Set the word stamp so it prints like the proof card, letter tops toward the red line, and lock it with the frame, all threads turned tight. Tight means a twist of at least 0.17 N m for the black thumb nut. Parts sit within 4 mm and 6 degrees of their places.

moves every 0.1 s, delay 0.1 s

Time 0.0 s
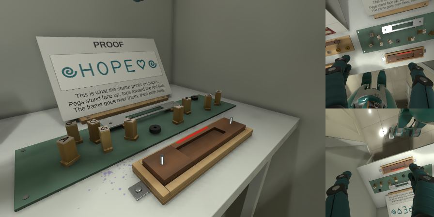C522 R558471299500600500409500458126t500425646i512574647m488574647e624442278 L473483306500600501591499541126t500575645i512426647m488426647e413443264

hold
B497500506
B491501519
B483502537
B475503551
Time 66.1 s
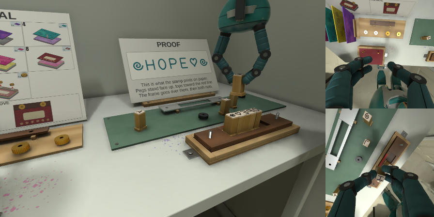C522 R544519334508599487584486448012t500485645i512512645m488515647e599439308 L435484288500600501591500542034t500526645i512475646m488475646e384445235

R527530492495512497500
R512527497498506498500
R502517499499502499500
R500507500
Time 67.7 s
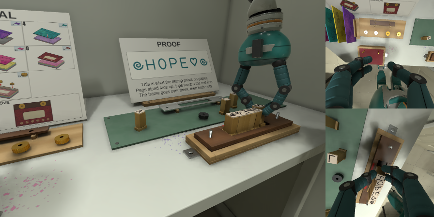C522 R552534330506599485574485434012t500485645i512512645m488515647e605443306 L435484288500600501591500542034t500526645i512475646m488475646e384445236

R501502496508500504500
R501502497506500503500
hold
hold
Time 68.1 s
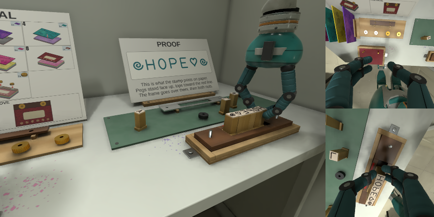C522 R552535328501600496575497433012t500485645i512512645m488515647e611444301 L435484288500600501591500542034t500526645i512475646m488475646e384445236

hold
Rt500501500m500497499
Rt500499500m500499500
R500499500t500498500i500502500m500502500
R500497500t500497500i500503500m500503500
R500488501t500496500i500505500m500504500
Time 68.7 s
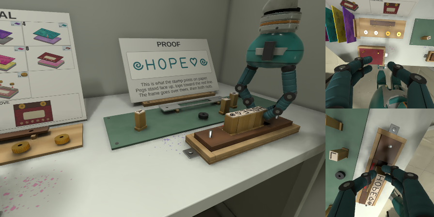C522 R552535328501600496575497434014t500483645i512512645m488516647e612444300 L435484288500600501591500542034t500526645i512475646m488475646e384445236

R500478506500502500500t500494500i500508501m500507500
R500473523501513500500i500507501
R500474541501525500500t500496500i500506501m500504499
R499484555501532500500
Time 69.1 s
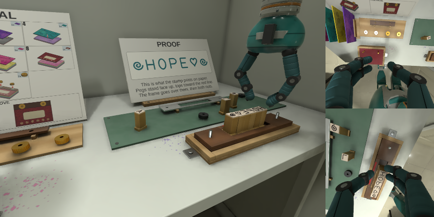C522 R552526333500600496569497428026t500478645i512519646m488522647e612443299 L435484288500600501591500542034t500526645i512475646m488475646e384445236

R499496560502534500500e471494523
R499507554502532499500
R499513544502527499500i500501500
R500518527502518500500
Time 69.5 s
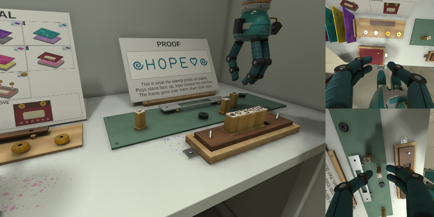C522 R551523357499600498527498404030t500476645i512522646m488523646e601441308 L435484288500600501591500542034t500526645i512475646m488475646e384445236

R501517512502510500500m500499500
R501511503
R500504501501501500500
R500500500
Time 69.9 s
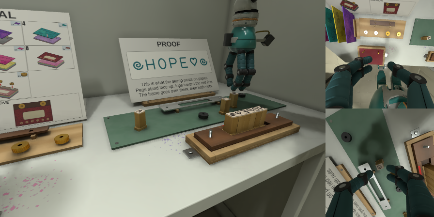C522 R551530364499600499509500400030t500476645i512523646m488523646e596443312 L435484288500600501591500542034t500526645i512475646m488475646e384445236

hold
R500501499
R501505499
R501510499499501500500
R500514499
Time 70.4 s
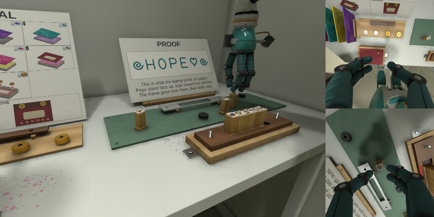C522 R551531364499600500509500400030t500476645i512523646m488523646e597444312 L435484288500600501591500542034t500526645i512475646m488475646e384445236

R500516500
R501513500
R500509500
hold
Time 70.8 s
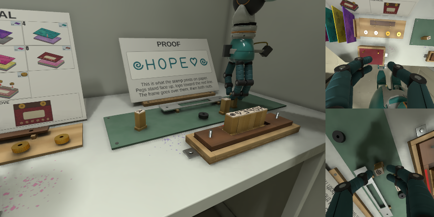C522 R552537364499600499508499400030t500476645i512523646m488523646e595446313 L435484288500600501591500542034t500526645i512475646m488475646e384445236

hold
hold
Rt500508500i500492500m500493500
Rt500501500i500499500m500499500
Rt500504499i500497499m500497499
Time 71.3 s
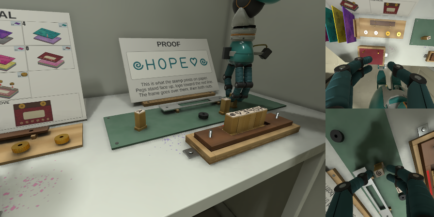C522 R551538364499600499508499400028t500477645i512522647m488522646e595446313 L435484288500600501591500542034t500526645i512475646m488475646e384445236

Rt500505500i500495500m500496500
Rt500504500i500496500
Rt500503501i500496501
Rt500503500i500496500m500496500
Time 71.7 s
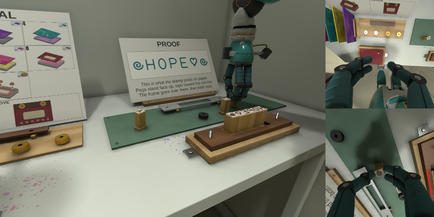C522 R551538364499600499508499400017t500483645i512517646m488517646e595446314 L435484288500600501591500542034t500526645i512475646m488475646e384445236

Rt500502500i500499500m500499500
Rt500504498i500497498m500499499
hold
R501495498t500505498i500495498m500498499
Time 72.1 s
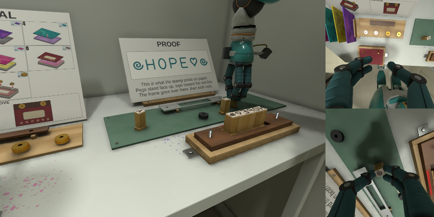C522 R551538364499600499508499400014t500484645i512516647m488514646e595446313 L435484288500600501591500542034t500526645i512475646m488475646e384445236

R502486494t500504499i500495499m500498500
R503481487501494500500
R504483479501484500500t500503500
R505489477501471500500
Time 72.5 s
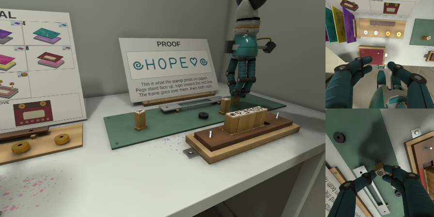C522 R552533361499600500511500401012t500486645i512516647m488513645e599444311 L435484288500600501591500542034t500526645i512475646m488475646e384445236

R504494482501459501500e517497486
R503498486501452502500e512499490
R503499488500451502500e511501491
R503500487500450502500e510502492
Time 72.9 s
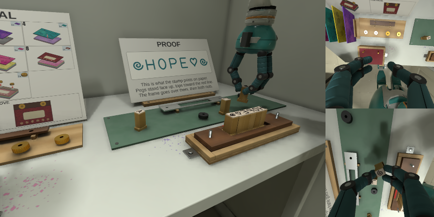C522 R554530353497600501563503422012t500485646i512516647m488512646e606443305 L435484288500600501591500542034t500526645i512475646m488475646e384445236

R503500488500450502500
R503500488500450502500
R503501488499450502500
R502500488498450502500
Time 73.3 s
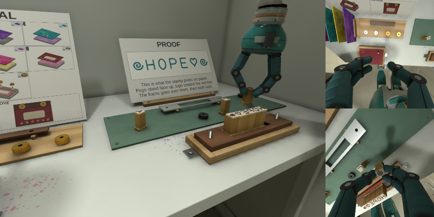C522 R555530348494600498599506485012t500485646i512516647m488512646e610444302 L435484288500600501591500542034t500526645i512475646m488475646e384445236

R503500488498450502500
R503500488498450502500e500498499
R502500488498450501500
R501500488498450501500
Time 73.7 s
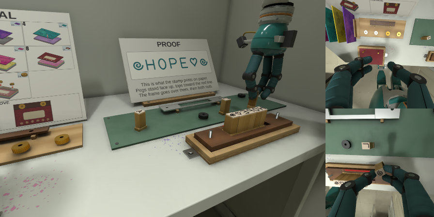C522 R557530342494599491582509556012t500485646i512516647m488512646e612445300 L435484288500600501591500542034t500526645i512475646m488475646e384445236

R502501488498450500500
R502500489498454500500
R502501490498459499500
R502501490498471499500
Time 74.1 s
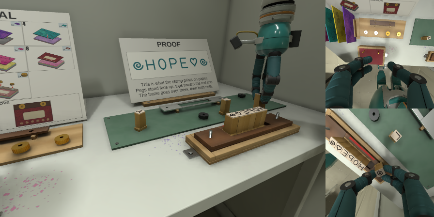C522 R558530337502599487524512596012t500485646i512516647m488512646e611445301 L435484288500600501591500542034t500526645i512475646m488475646e384445236

R503503487499486500500
R503503488
hold
hold
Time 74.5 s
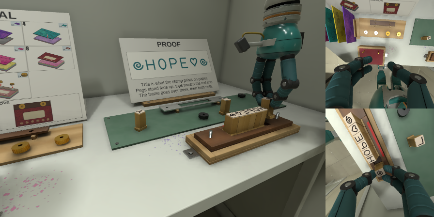C522 R559531332506599487496513599012t500485646i512516647m488512646e613446300 L435484288500600501591500542034t500526645i512475646m488475646e384445236

hold
hold
R494502498498499499500
R489504496497499499500e489498510
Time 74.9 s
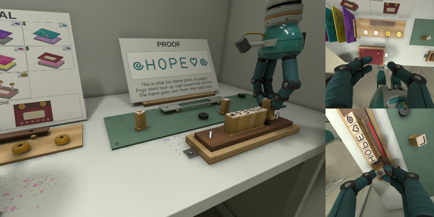C522 R559531332505599487497513599012t500485646i512516647m488512646e613446299 L435484288500600501591500542034t500526645i512475646m488475646e384445236

R491505497e490497508
R497505499499500500500
R500504499
R500502500501500501500
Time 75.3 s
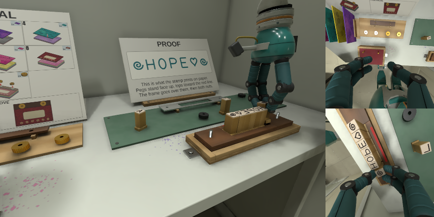C522 R556533330507599484496516599012t500485646i512516647m488512646e610445303 L435484288500600501591500542034t500526645i512475646m488475646e384445236

R500501500504500502500
R501501498507500503500
R502502496509500504500
R502503495510500504500
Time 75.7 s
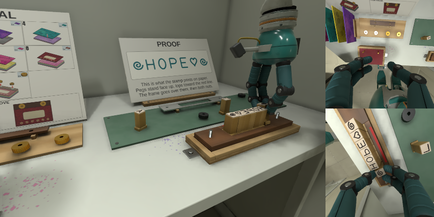C522 R556533330504599490496511599012t500485646i512516647m488512646e612445300 L435484288500600501591500542034t500526645i512475646m488475646e384445236

R502503496508500504500
R501502497506500503500i500494498
hold
hold
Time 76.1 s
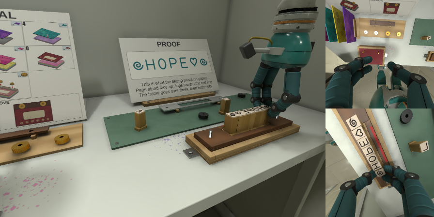C522 R557534329498600502496498600012t500485646i512516647m488512646e617446295 L435484288500600501591500542034t500526645i512475646m488475646e384445236

Rm500499500
hold
Ri500496499
Rt500501500i500499500m500501500
Rt500499500i500501500
R500499500t500498500i500502500m500503500
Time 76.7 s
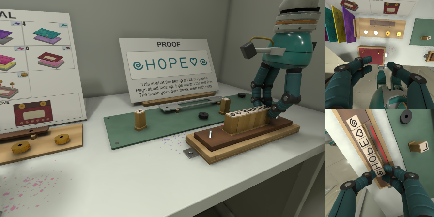C522 R557534329498600502496498600012t500485646i512516647m488512645e618446294 L435484288500600501591500542034t500526645i512475646m488475646e384445236

R500497501t500496500i500503500m500504500
R499488501t500495500i500504500m500505500
R496479504500499500500t500488500i500511500m500513501
R486474518500495500500t500485500i500513500m500516501
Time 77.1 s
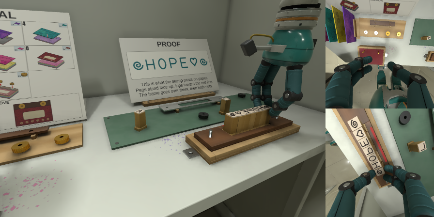C522 R556532329498600502496498600019t500482646i512519647m488515645e618446294 L435484288500600501591500542034t500526645i512475646m488475646e384445236

R473475533499490499500
R464485542499487499500i500506499m500508500
R460495546499486499500e452491538
R460500548499486499500
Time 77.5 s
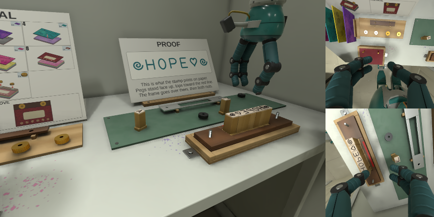C522 R546523341498600501483498598046t500467646i512531647m488530646e608443303 L434484288500600501591500542034t500526645i512475646m488475646e384445236

R461501547500487500500m500501500
R466509540500488500500
R473515532500490500500
R484518520500493500500
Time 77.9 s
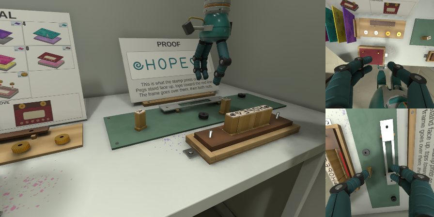C522 R529524361499600499463501593048t500467646i512532646m488532646e586444317 L435484288500600501591500542034t500526645i512475646m488475646e384445236

R493516509501496500500
R499510503501498500500
hold
hold
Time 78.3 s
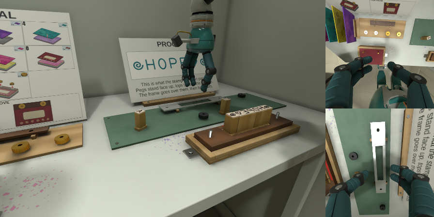C522 R525530366500600499457501590048t500467646i512532646m488532646e579448321 L435484288500600501591500542034t500526645i512475646m488475646e384445236

hold
R499508499
R499517499501501500500
R500524499
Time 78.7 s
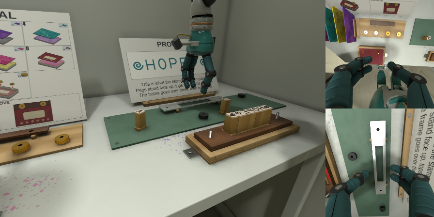C522 R525533366500600499457500590048t500467646i512532646m488532646e579449321 L435484288500600501591500542034t500526645i512475646m488475646e384445236

R500525499e495507503
R500520500
R500514500
R500508500
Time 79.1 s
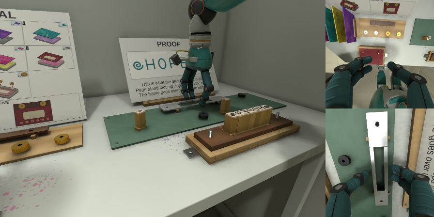C522 R525542366500600500457500590048t500467646i512532646m488532646e577452322 L435484288500600501591500542034t500526645i512475646m488475646e384445236

hold
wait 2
Rt500509499i500492500m500492500
Rt500503499i500499500m500499500
Rt500506499i500497500m500496500
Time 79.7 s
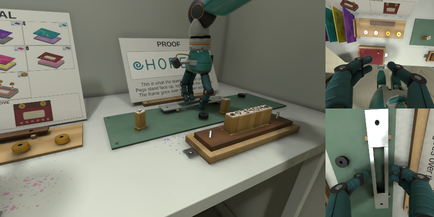C522 R525544366499600500457500590046t500468646i512531646m488531646e577453323 L435484288500600501591500542034t500526645i512475646m488475646e384445236

Rt500505500i500496500m500495500
Rt500504500m500495500
Rt500501500i500496500m500495500
Rt500501500i500499500m500499500
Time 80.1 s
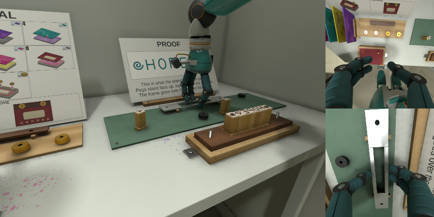C522 R525543366499600500457500590036t500473645i512526647m488526647e577453323 L435484288500600501591500542034t500526645i512475646m488475646e384445236

Rt500505499i500498499m500497499
Rt500509498i500496499m500495499
Rt500510497i500495498m500494498
R500494500i500494498m500493498
R500484500i500493499
R502471495499500500500m500492498
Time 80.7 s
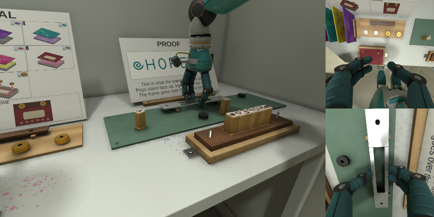C522 R525542366500600500457500590034t500475645i512526646m488526647e577453322 L435484288500600501591500542034t500526645i512475646m488475646e384445236

R507461484498500499500
R514464470497500498500
R521479456495500498500
R525492447493500498500e533488481
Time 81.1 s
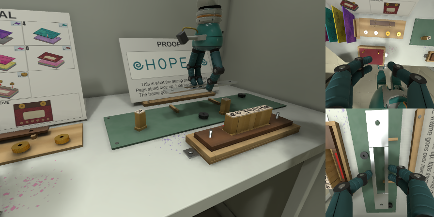C522 R529527356501600497457503590034t500475645i512526647m488526647e585446318 L435484288500600501591500542034t500526645i512475646m488475646e384445236

R526498445493500497500
R523501448494501497500
R521503454494501497500
R516505465
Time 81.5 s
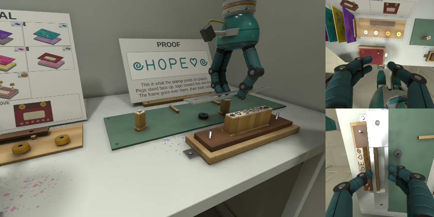C522 R540527333505599489458512590034t500475645i512526647m488526647e599443310 L435485288500600501591500542034t500526645i512475646m488475646e384445236

R510507477498500499500
R506506487
R502503495
R501501499499500500500
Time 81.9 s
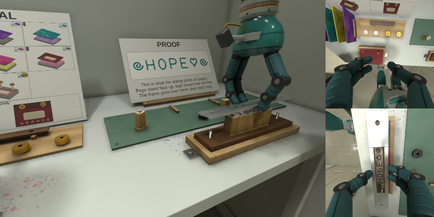C522 R544529324506599486458515590034t500475645i512526647m488526647e605444306 L435484288500600501591500542034t500526645i512475646m488475646e384445236

hold
R500500500
R500501500500500501500
R500504501500500503500
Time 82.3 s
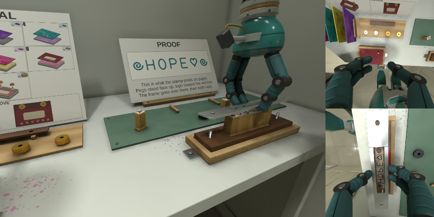C522 R544529324506599486458516589034t500475645i512526647m488526647e605444306 L435484288500600501591500542034t500526645i512475646m488475646e384445236

R500505501500500503500
R500505500
R500503499
R500502499
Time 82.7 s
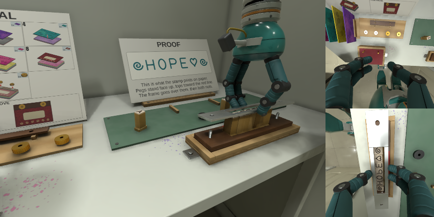C522 R544531324503599486458514590034t500475645i512526647m488526647e606445306 L435484288500600501591500542034t500526645i512475646m488475646e384445236

R500501499501499501500
R500500498503499502500
R501501498505500502500
R501502499507501503500
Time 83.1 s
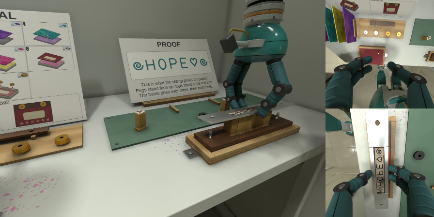C522 R544532324501599489457511590034t500475645i512526647m488526647e607445305 L435484288500600501591500542034t500526645i512475646m488475646e384445236

R501503499508500504500
R501504499507500503500
R500507500505500502500
R500508500
